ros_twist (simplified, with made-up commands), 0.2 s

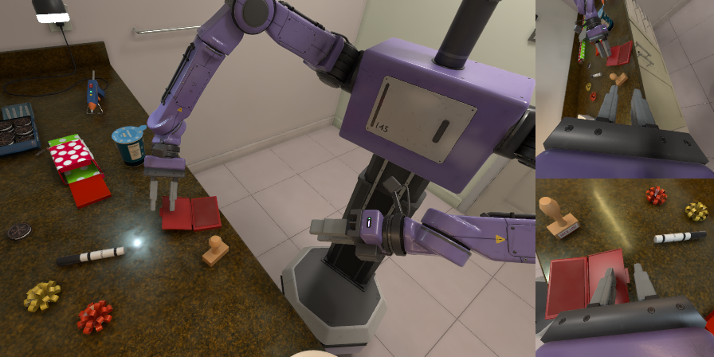R 576 -384 959, 52 46 -72, 80 -57 21, 34. L 452 -18 1079, 20 -83 -52, -52 36 -77, 26. Camera 808 93 1525, -60 -43 -68, -64 76 9

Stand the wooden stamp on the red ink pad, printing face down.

right_twist: {linear: {x: 0.000, y: -0.001, z: 0.040}, angular: {x: -0.05, y: -0.05, z: -0.09}}
right_gripper: {position: 0.034}
left_twist: {linear: {x: 0.000, y: 0.000, z: 0.000}, angular: {x: 0.00, y: 0.00, z: 0.00}}
left_gripper: {position: 0.026}
